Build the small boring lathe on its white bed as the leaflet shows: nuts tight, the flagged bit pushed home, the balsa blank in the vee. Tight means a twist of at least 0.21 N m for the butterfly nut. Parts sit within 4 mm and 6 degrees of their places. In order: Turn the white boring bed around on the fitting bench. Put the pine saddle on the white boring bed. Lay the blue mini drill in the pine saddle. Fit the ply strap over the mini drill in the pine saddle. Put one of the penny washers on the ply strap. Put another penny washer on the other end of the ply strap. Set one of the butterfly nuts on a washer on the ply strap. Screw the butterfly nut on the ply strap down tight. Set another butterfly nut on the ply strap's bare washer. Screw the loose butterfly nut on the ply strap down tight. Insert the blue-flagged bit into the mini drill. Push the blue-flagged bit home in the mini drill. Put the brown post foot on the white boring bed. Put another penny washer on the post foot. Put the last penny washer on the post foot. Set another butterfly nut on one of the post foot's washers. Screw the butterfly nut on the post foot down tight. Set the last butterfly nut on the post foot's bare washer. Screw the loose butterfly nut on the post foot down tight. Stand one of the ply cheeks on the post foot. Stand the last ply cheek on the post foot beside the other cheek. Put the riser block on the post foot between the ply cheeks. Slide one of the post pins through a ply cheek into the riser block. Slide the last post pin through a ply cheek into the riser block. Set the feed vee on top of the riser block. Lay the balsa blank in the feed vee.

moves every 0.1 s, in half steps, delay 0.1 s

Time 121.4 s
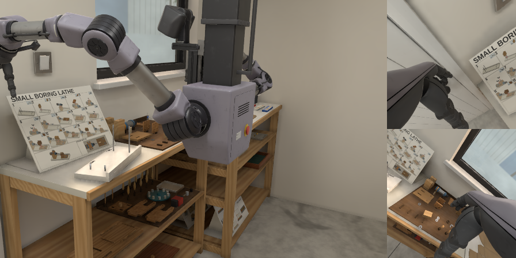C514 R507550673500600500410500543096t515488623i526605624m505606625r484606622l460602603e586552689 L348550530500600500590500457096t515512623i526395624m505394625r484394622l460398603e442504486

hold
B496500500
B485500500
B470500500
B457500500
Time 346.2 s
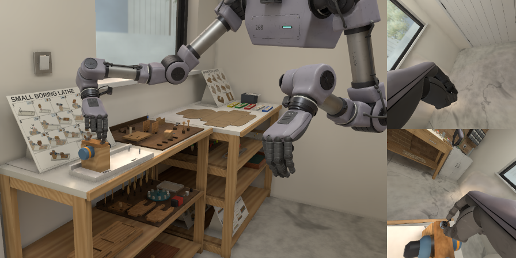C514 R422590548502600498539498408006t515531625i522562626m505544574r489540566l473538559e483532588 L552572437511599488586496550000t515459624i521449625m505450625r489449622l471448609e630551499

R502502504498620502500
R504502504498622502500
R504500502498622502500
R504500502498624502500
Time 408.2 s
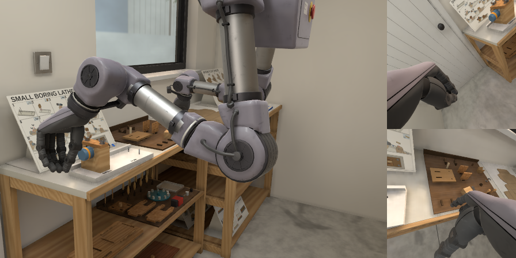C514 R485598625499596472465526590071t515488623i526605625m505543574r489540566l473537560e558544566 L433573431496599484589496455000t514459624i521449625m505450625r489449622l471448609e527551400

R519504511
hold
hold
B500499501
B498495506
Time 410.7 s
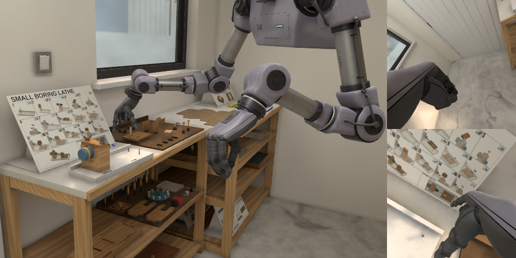C514 R431599617517596479415525547071t515488623i526605625m505543574r489540566l473537560e526543621 L521573434508599486596496526000t514459624i521449625m505450625r489449622l471448609e611551473

hold
hold
R500500504
R506506524502500502500
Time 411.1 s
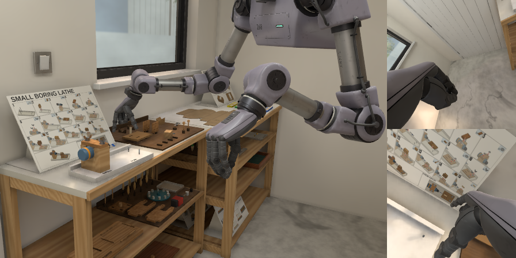C514 R431599617516596479415525547071t515488623i526605625m505543574r489540566l473537560e526543621 L521573433508599486597496526000t514459623i521449625m505450625r489449622l471448609e611551473

R509510550506500506500
R515516577510502507500
R518520595513502509500
R519522605513502509500
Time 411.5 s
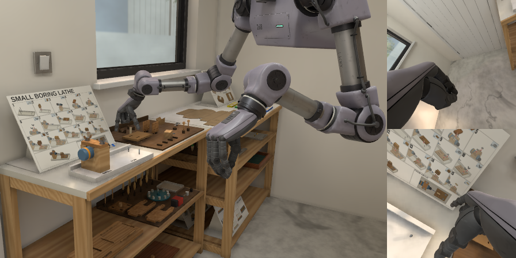C514 R432600624514597482415521548071t515488623i526605625m505543574r489540566l473537560e529541627 L521573433508599486597496526000t514459623i521449625m505450625r489449622l471448609e611551473

R519522607513502511500
R519522609513502511500
R521524607513502511500
R518522597513502509500
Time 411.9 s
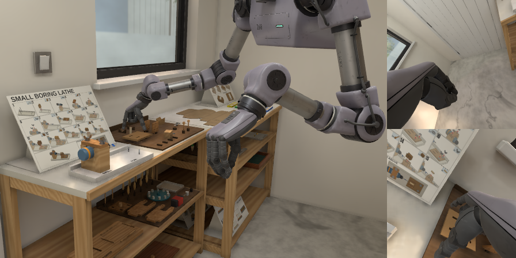C514 R436605649507599492414510551071t515488623i526605625m505543574r489540566l473537560e534535638 L521573433508599486597496526000t514459623i521449625m505450625r489449622l471448609e611551473

R517518583511500509500
R514514565508500507500
R509510546506502506500
R504506524
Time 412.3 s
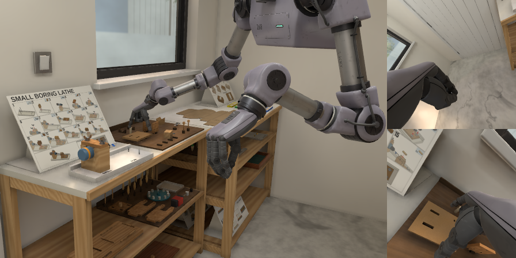C514 R440609667500600499414501551071t515488623i526605625m505543574r489540566l473537560e537532643 L521573433508599486597496526000t514459623i521449625m505450625r489449622l471448609e611551473

hold
R500500500502500500500
hold
hold
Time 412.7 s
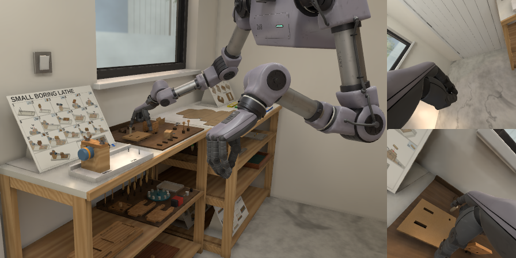C514 R440610670499600500415499552071t515488623i526605625m505543574r489540566l473537560e537532643 L521573433508599486597496526000t514459623i521449625m505450625r489449622l471448609e611551473

R493518492
R489534483500498500500
R489538483
R495534492
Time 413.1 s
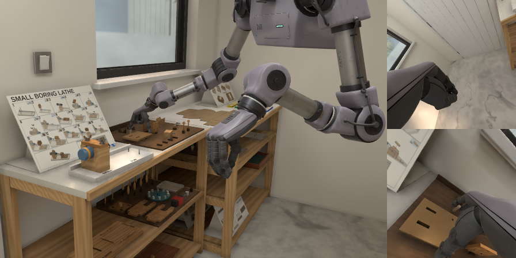C514 R439614668499600501414499552071t515488623i526605625m505543574r489540566l473537560e535534639 L521573433508599485596496526000t514459623i521449625m505450625r489449622l471448609e611551473

R498520498500500500500
hold
hold
hold
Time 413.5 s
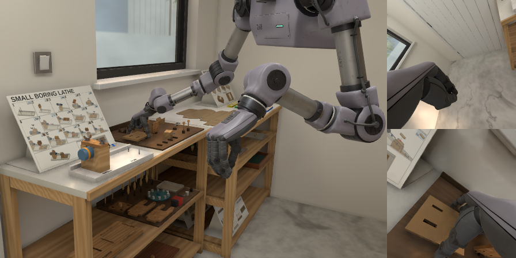C514 R438618667499600501414499551071t515488623i526605625m505543574r489540566l473537560e532537635 L521572433508599486596496526000t514459623i521449625m505450625r489449622l471448609e611551473

Rt500502501i500498501
Rt500505501i500495501
Rt500504501
Rt500504501i500496500
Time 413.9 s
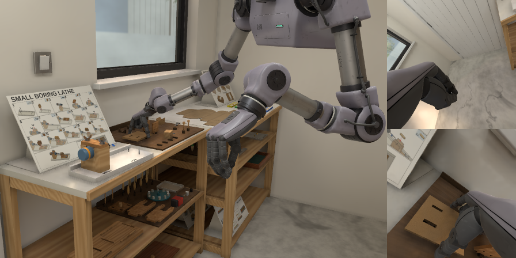C514 R438618667499600501414499551065t515491624i525600626m505543574r489540566l473537560e532537635 L521573433508599486596496526000t514459623i521449625m505450625r489449622l471448609e611551473

Rt500506500i501505498
Rt500504500
Rt500510502i500496501m500500499r500500499l500500499
Rt500517503i499482503m500500497r500500497l500500497
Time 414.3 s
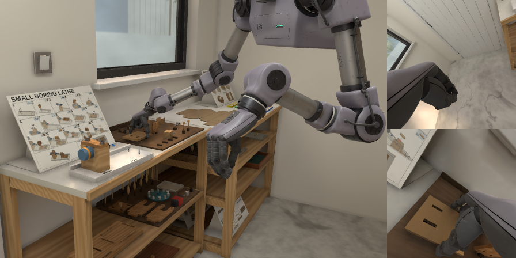C514 R438618667499600501414499551061t515495624i525599626m505543574r489540566l473537560e532537635 L521573433508599486596496526000t514459623i521449625m505450625r489449622l471448609e611551473

Rt500525502i498474502
Rt501525502i498475502m500500497r500500497l500500497
Ri498476502m500500497r500500497l500500498
Rt503525502m500500497r500500497l500500498
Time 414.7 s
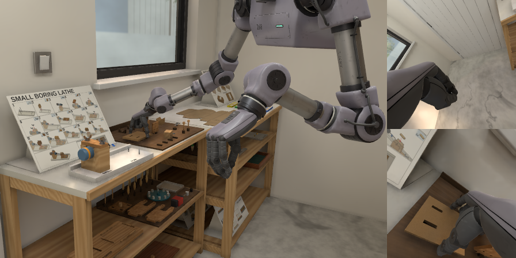C514 R438618667499600501414499551058t513497625i525596627m505544571r489540563l473537556e532537635 L521573433508599486596496526000t514459623i521449625m505450625r489449622l471448609e611551473

Rt504525502m500500497r500500497l500500498
Rm500500497r500500497l500500498
R500496500
R500490500m500500497r500501498l500501498
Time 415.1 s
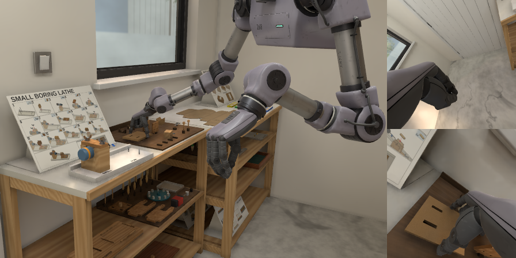C514 R438618667499600501414499551058t514497625i525596627m505544567r489540559l473537554e532537635 L521573433508599486596496526000t514459623i521449625m505450625r489449622l471448609e611551473

R500480500
R500472496
R500470472m500501498r500501499l500501499
R502472442500502500500
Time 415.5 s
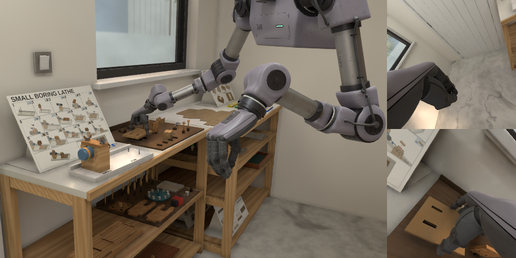C514 R438614667499600501414499551058t514497625i525596627m505544565r488541558l473538552e534535638 L521573433508599486596496526000t514459623i521449625m505450625r489449622l471448609e611551473

R504474414
R504474402498504500500t504524502i498475502r500501499l500501499
R503476398
R503480398500504500500
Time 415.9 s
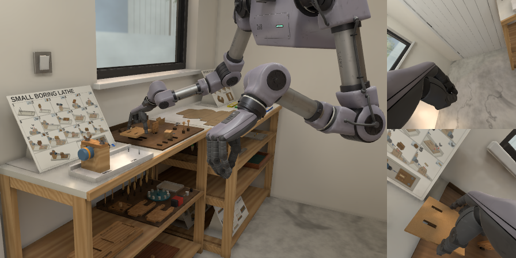C514 R439608649499600501415499553059t515497625i525596627m505545563r488542556l472540551e539538637 L521573433508599486596496526000t514459623i521449625m505450625r489449622l471448609e611551473

R503484394
R503488392
R505492393498502498500
R505496393498504498500
